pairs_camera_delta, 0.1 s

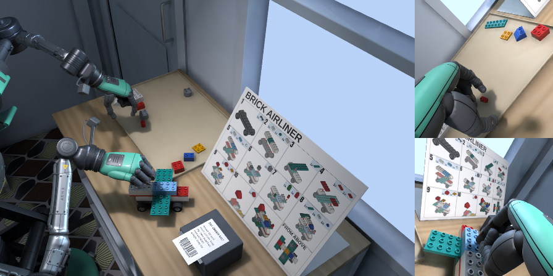R -151 106 1014, 51 56 66, 85 -19 -49, 0, tips 21 44 80, 17 48 124, 6 44 75, -10 40 66, -22 39 60. L -263 -76 1201, 0 73 69, -97 16 -17, 27, tips 15 -18 124, 15 -75 126, 7 -44 74, -10 -41 66, -21 -39 59. Base. Camera 1717, 0 -72 -69

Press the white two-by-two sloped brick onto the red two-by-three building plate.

R: position x=-2 y=+2 z=+3 rotation rx=-1.5 ry=+2.5 rz=+3.1 thumb thumb_x=+0 thumb_y=+1 thumb_z=+0 index index_x=+0 index_y=+0 index_z=+1 middle middle_x=+0 middle_y=+0 middle_z=+0 ring ring_x=+0 ring_y=+0 ring_z=+0 little little_x=+0 little_y=+0 little_z=+0 | L: position x=-15 y=-32 z=+35 rotation rx=+0.0 ry=-14.5 rz=-13.1 grip=-1 thumb thumb_x=+0 thumb_y=+0 thumb_z=+0 index index_x=+0 index_y=+0 index_z=+0 middle middle_x=+0 middle_y=+0 middle_z=+0 ring ring_x=+0 ring_y=+0 ring_z=-1 little little_x=-1 little_y=+0 little_z=+0 | base forward=+0 left=+0 turn_left=+0.0
